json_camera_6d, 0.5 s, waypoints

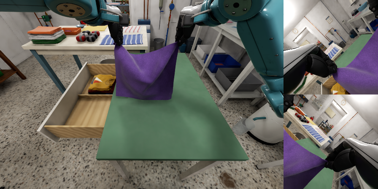R 135 -191 385, -5 37 93, -13 -92 36, 0, tips 14 40 124, 21 51 126, 5 51 125. L -81 -192 387, 5 38 92, -13 92 -37, 0, tips 15 -40 124, 21 -46 124, 6 -50 125. Base. Head 0 46. Camera 1296, 0 -70 -72
{"right": {"position": [0.135, -0.191, 0.385], "rotation": [-0.990, 0.103, -0.092, -0.130, -0.922, 0.365], "gripper": 0.000, "thumb": [0.014, 0.040, 0.124], "index": [0.021, 0.051, 0.126], "middle": [0.005, 0.051, 0.125]}, "left": {"position": [-0.081, -0.192, 0.387], "rotation": [0.990, 0.100, -0.095, -0.128, 0.920, -0.370], "gripper": 0.000, "thumb": [0.015, -0.040, 0.124], "index": [0.021, -0.046, 0.124], "middle": [0.006, -0.050, 0.125]}, "base": [0.000, 0.000, 0.000], "head": [0.002, 0.800]}

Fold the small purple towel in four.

{"right": {"position": [0.152, -0.172, 0.376], "rotation": [-0.993, 0.101, -0.063, -0.117, -0.913, 0.390], "gripper": 0.000, "thumb": [0.019, 0.069, 0.110], "index": [0.019, 0.031, 0.116], "middle": [0.005, 0.040, 0.120]}, "left": {"position": [-0.091, -0.171, 0.377], "rotation": [0.993, 0.096, -0.065, -0.114, 0.912, -0.395], "gripper": 0.000, "thumb": [0.019, -0.068, 0.111], "index": [0.018, -0.029, 0.116], "middle": [0.005, -0.040, 0.120]}, "base": [0.000, 0.000, 0.000], "head": [-0.001, 0.800]}
